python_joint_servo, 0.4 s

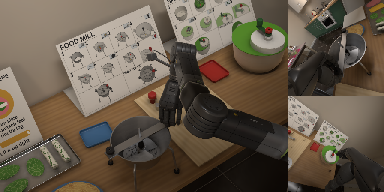R joints 138 14 -70 82 -91 111 -112, 437 -11 442, 0 0 -100, 100 0 0, 96, tips 15 -12 123, 21 106 124, 4 106 125, -13 107 122, -28 104 102. L joints 149 55 -143 89 98 -115 149, 424 487 186, 0 0 -100, 68 -74 0, 25, tips 16 -27 124, 21 -67 125, 4 -67 125, -12 -67 122, -28 -70 110. Torso joints 195. Base. Camera -566 945 1350, 67 -26 -70, -41 -91 -6
right.servo_j([2.404, 0.238, -1.219, 1.425, -1.582, 1.935, -1.950])
right.gripper.move(0.096)
right.move_thumb(0.015, -0.012, 0.123)
right.move_index(0.021, 0.106, 0.124)
right.move_middle(0.004, 0.106, 0.125)
right.move_ring(-0.013, 0.107, 0.122)
right.move_little(-0.028, 0.104, 0.102)
left.servo_j([2.593, 0.957, -2.489, 1.553, 1.718, -2.015, 2.602])
left.gripper.move(0.025)
left.move_thumb(0.016, -0.027, 0.124)
left.move_index(0.021, -0.067, 0.125)
left.move_middle(0.004, -0.067, 0.125)
left.move_ring(-0.012, -0.067, 0.122)
left.move_little(-0.028, -0.070, 0.110)
torso.move(0.195)
base.move(0.000, 0.000, 0.000)

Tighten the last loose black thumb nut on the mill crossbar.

right.servo_j([2.402, 0.239, -1.219, 1.428, -1.582, 1.934, -1.948])
left.servo_j([2.594, 0.938, -2.515, 1.531, 1.757, -2.011, 2.639])
left.gripper.move(0.023)
left.move_thumb(0.015, -0.027, 0.125)
left.move_index(0.021, -0.066, 0.125)
left.move_middle(0.004, -0.063, 0.125)
left.move_ring(-0.012, -0.059, 0.122)
left.move_little(-0.028, -0.061, 0.110)
torso.move(0.196)
